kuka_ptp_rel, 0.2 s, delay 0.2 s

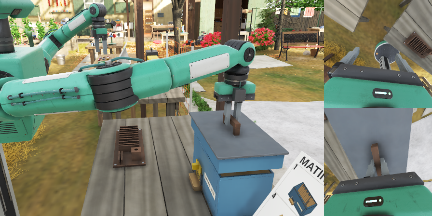R joints 102 31 -95 50 -83 98 -66, 772 -339 260, -1 -1 -100, 100 -9 -1, 16. L joints 164 81 -129 116 115 -116 57, 382 461 381, 0 0 -100, 34 -94 0, 110. Torso joints 610. Base. Camera 410 -1004 576, 20 92 -35, 98 -21 -1

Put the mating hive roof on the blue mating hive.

R: PTP_REL {A1 -0.37, A2 0.14, A3 -0.03, A4 0.29, A5 -0.10, A6 -0.41, A7 0.14}
R: GRIP(0.0)
